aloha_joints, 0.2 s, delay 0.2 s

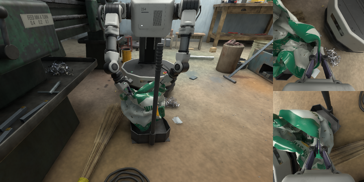R joints 93 -5 62 50 -41 91, 629 -94 280, -2 50 -86, 79 -52 -33, 1. L joints 98 -8 85 48 -48 28, 454 83 287, -41 -48 -77, -86 48 16, 2. Torso joints 222. Camera 1303 -1 733, -85 -8 -52, -10 100 0
[1.715, -0.140, 1.491, 0.835, -0.833, 0.494, 0.02, 1.626, -0.081, 1.085, 0.874, -0.722, 1.585, 0.01, 0.222]

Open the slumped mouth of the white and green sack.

[1.719, -0.135, 1.505, 0.846, -0.821, 0.446, 0.00, 1.627, -0.082, 1.085, 0.873, -0.722, 1.586, 0.00, 0.222]
